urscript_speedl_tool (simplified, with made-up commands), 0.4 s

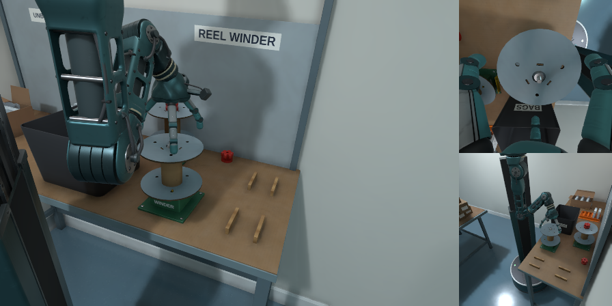R -130 295 649, 0 100 0, -72 0 -69, 148, tips 0 -93 147, 80 46 148, -81 47 147. Base. Camera 514, 4 46 89, 100 -8 0

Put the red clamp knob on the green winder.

speedl(in_tool([-0.045, -0.162, -0.068, 0.18, -0.07, 0.44]), a=5)
rq_move(18)
set_thumb([0.000, 0.021, 0.003])
set_index([-0.031, -0.018, 0.002])
set_middle([0.028, -0.016, 0.005])
set_base([0.000, 0.000, 0.000])
